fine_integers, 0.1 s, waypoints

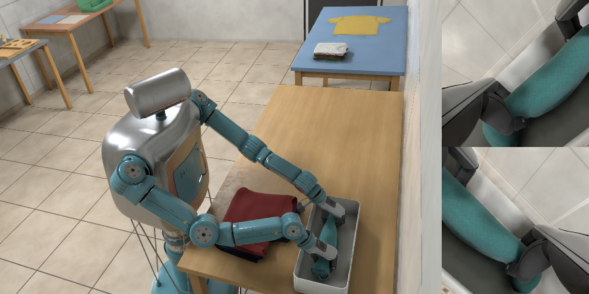R 680 -106 825, 2 0 -100, 100 5 2, 9, tips 16 26 124, 21 51 124, 4 49 126. L 673 79 825, 2 1 -100, -100 -5 -2, 10, tips 16 -24 125, 21 -50 126, 4 -49 126. Base. Camera 822 -947 1971, -40 71 -58, 91 40 -13
67966,-10646,82481,21528,22682,230,890,1599,2608,12414,2050,5086,12423,371,4911,12594,67316,7882,82494,-22658,21444,-185,1034,1613,-2436,12482,2131,-5038,12568,416,-4902,12620,0,0,0

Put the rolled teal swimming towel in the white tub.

67913,-10741,82299,21506,22639,217,0,1864,6149,11076,1929,3137,11428,523,3525,11849,67287,7937,82354,-22664,21435,-163,0,1938,-6364,10951,1833,-2651,11382,522,-3528,11827,21,-4,1
